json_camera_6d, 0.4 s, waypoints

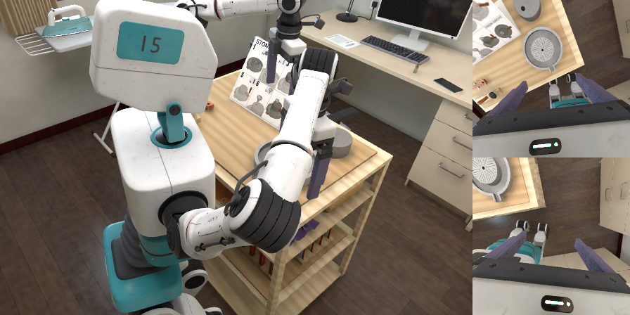R 137 33 829, -4 76 65, 37 62 -70, 128. L 131 -199 1092, -4 76 65, 37 61 -70, 128. Base. Camera 1780, 4 -76 -65
{"right": {"position": [0.137, 0.033, 0.829], "rotation": [0.930, -0.212, 0.301, 0.366, 0.615, -0.698], "gripper": 0.128}, "left": {"position": [0.131, -0.199, 1.092], "rotation": [0.929, -0.213, 0.301, 0.367, 0.613, -0.699], "gripper": 0.128}, "base": [0.000, 0.000, 0.000]}

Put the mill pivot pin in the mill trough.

{"right": {"position": [0.136, 0.033, 0.829], "rotation": [0.930, -0.213, 0.299, 0.366, 0.616, -0.698], "gripper": 0.128}, "left": {"position": [0.131, -0.199, 1.092], "rotation": [0.930, -0.213, 0.301, 0.367, 0.614, -0.698], "gripper": 0.128}, "base": [0.000, 0.000, 0.198]}
